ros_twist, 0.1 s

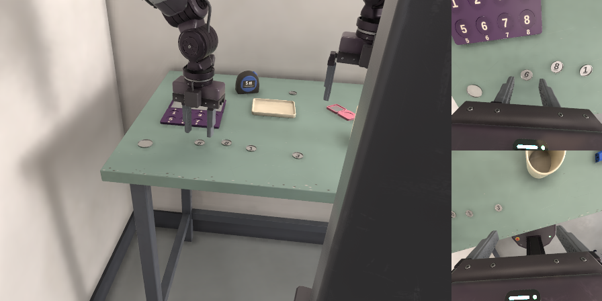R 374 41 176, 0 0 -100, 0 -100 0, 110. L 360 378 41, 0 0 -100, 0 -100 0, 46. Base. Camera -336 87 469, 80 26 -54, 32 -95 3

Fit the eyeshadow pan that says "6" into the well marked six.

right_twist: {linear: {x: 0.000, y: 0.000, z: 0.000}, angular: {x: 0.00, y: 0.00, z: 0.00}}
right_gripper: {position: 0.110}
left_twist: {linear: {x: 0.003, y: -0.003, z: -0.047}, angular: {x: 0.00, y: 0.00, z: 0.00}}
left_gripper: {position: 0.040}
cmd_vel: {linear: {x: 0.000, y: 0.000}, angular: {z: 0.00}}
